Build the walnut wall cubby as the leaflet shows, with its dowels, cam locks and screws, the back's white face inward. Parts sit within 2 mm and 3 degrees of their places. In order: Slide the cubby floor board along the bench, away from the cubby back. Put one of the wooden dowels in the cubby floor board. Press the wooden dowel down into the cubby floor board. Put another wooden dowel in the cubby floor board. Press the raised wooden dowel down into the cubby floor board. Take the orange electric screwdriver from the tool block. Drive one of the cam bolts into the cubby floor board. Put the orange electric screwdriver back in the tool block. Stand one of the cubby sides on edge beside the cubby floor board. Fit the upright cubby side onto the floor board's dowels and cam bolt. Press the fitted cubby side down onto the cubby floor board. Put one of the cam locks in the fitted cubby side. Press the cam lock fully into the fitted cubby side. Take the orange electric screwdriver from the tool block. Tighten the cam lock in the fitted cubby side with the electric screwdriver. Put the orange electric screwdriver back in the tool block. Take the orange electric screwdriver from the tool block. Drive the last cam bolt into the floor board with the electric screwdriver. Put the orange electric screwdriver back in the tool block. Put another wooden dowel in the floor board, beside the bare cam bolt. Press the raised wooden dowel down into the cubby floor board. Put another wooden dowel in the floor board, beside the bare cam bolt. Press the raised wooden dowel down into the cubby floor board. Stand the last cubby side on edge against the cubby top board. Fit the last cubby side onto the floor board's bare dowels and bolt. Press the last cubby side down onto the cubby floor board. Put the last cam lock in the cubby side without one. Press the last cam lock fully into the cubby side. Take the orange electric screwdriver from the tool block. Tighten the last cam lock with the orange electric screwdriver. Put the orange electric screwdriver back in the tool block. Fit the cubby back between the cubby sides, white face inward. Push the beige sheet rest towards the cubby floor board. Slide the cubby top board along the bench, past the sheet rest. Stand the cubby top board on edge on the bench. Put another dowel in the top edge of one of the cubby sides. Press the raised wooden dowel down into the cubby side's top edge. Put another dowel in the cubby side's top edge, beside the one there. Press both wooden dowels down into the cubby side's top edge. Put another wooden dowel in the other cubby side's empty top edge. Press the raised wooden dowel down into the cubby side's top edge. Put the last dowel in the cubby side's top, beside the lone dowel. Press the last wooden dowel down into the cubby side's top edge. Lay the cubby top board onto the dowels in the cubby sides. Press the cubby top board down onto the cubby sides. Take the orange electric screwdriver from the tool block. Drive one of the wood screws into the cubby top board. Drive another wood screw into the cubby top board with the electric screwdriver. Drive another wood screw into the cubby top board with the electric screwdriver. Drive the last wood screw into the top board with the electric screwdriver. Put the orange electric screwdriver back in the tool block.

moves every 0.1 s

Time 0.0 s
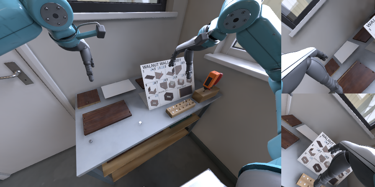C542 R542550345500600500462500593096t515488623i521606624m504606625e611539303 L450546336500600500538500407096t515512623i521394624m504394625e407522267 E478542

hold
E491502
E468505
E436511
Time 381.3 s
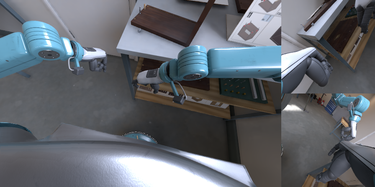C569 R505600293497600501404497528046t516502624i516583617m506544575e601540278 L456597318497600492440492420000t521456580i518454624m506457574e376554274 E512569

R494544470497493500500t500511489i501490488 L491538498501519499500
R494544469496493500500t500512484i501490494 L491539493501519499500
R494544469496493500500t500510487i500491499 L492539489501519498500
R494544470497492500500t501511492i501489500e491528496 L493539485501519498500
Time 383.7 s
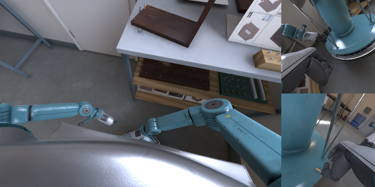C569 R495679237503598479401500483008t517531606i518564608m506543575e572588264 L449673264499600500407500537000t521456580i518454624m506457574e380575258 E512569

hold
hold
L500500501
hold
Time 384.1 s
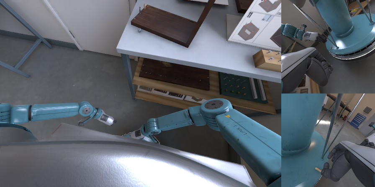C569 R495679237503598479401500483008t517531606i518564608m506543575e572588264 L449673264499600500407499537000t521456580i518454624m506457574e380575258 E512569

L500500501
hold
hold
R500502500
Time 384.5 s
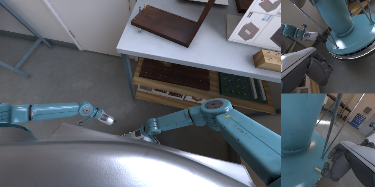C569 R495679237503598479401500483008t517531606i518564608m506543575e572588264 L449673264499600500407500537000t521456580i518454624m506457574e380575259 E512569

R499507502502498500500e496503498
R499513503503496501500e493505496
R498517503503496502500e490506495
R499519503503496502500e489506495
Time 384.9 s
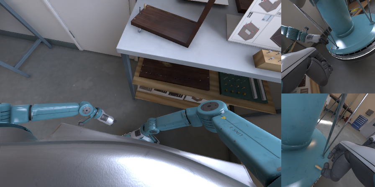C569 R494685238502598483402499478008t517531606i518564608m506543575e569590263 L449673264499600500407499537000t521456580i518454624m506457574e380575259 E512569

R499518503e491508493
R500518501e493510489
R500517500e495511485
R500517499e496512482
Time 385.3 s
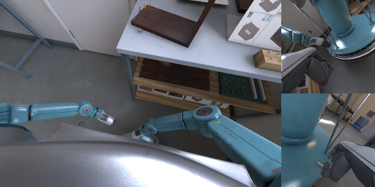C569 R494692238502599484403498477008t517531606i518564608m506543575e566594259 L449673264499600500407499537000t521456580i518454624m506457574e380575259 E512569

R500517499e497513479
R500516499e497513479
R501512500e497510483
R501508500e498506488
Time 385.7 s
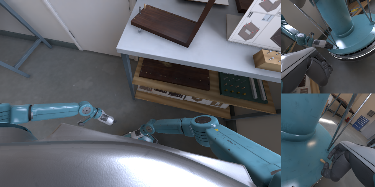C569 R494698238502599484403498477008t517531606i518564608m506543575e564599251 L449673264499600500407500537000t521456580i518454624m506457574e380575258 E512569

R500506501e498504491
R500506500e497504492
R500506500
R500505500
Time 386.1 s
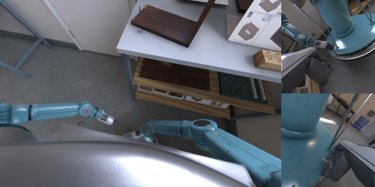C569 R494700238502599484403498477008t517531606i518564608m506543575e563601247 L449673264499600500407500537000t521456580i518454624m506457574e380575259 E512569

hold
hold
hold
hold
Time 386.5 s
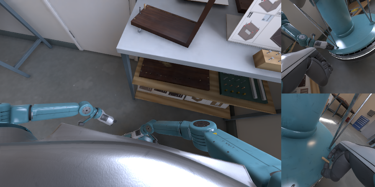C569 R494701238502599484403498477008t517531606i518564608m506543575e563601247 L449673264499600500407500537000t521456580i518454624m506457574e380575259 E512569

hold
hold
hold
hold
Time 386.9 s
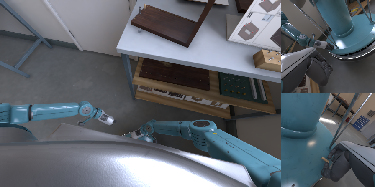C569 R494701238502599484403498477008t517531606i518564608m506543575e563601247 L449673264499600500407500537000t521456580i518454624m506457574e380575259 E512569

hold
Rt500505500i500495500
hold
Ri500495500
